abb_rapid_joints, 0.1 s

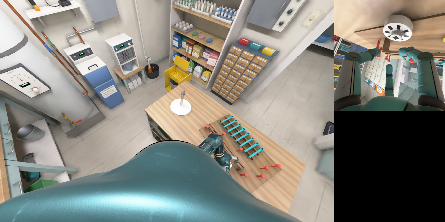R joints 44 8 79 -49 -100 -13, 248 -386 897, -6 -72 -70, 96 -23 15, 49, tips 0 -33 152, 29 17 152, -28 16 153. Torso joints 813. Base. Head 8 58. Camera 98 9 1693, 52 7 -85, 14 -99 0
MoveAbsJ [43.5,8.3,79.3,-49.4,-100.2,-13.4], vmax, fine, tool0;
g_MoveTo 49.4;
Set_thumb [0.0,-32.7,152.5];
Set_index [29.4,17.0,152.2];
Set_middle [-28.1,16.2,152.6];
Set_torso [812.8];
Set_base [0.0,0.0,0.0];
Set_head [7.8,58.1];

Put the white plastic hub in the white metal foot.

MoveAbsJ [44.0,9.6,78.6,-52.3,-100.0,-25.2], vmax, fine, tool0;
g_MoveTo 29.5;
Set_thumb [0.0,-21.7,149.5];
Set_index [16.4,10.0,148.2];
Set_middle [-14.1,8.2,147.6];
